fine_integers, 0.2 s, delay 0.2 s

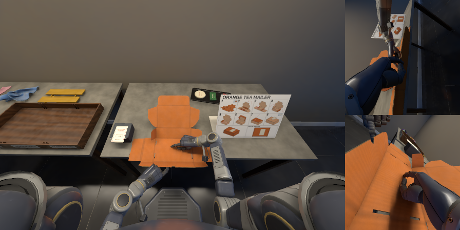R 409 -63 788, 6 25 -97, 23 94 26, 0, tips 33 78 94, 29 117 118, 5 40 64, -9 37 59, -22 37 54. L 253 86 844, 50 3 -86, -45 86 -23, 0, tips 33 -78 94, 30 -106 122, 5 -40 64, -10 -38 59, -22 -38 54. Base. Head 0 52. Camera 104 1 1526, 62 0 -78, 0 -100 0
40870,-6342,78841,3680,30597,4016,0,3307,7786,9422,2864,11712,11832,525,4045,6402,-948,3722,5909,-2164,3732,5439,25343,8574,84394,-6943,25293,-1461,0,3260,-7787,9404,2978,-10604,12232,543,-4008,6417,-977,-3753,5892,-2221,-3781,5424,0,0,0,2,8992

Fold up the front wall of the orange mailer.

40558,-6518,77779,3704,30749,3286,0,3325,7813,9454,2760,9573,12542,526,3963,6383,-952,3729,5901,-2137,3743,5442,29872,8676,85801,-7116,27204,-1152,0,3267,-7776,9414,2630,-11394,11939,534,-4069,6367,-960,-3778,5818,-2192,-3778,5502,-9,-7,-3,-1,8992
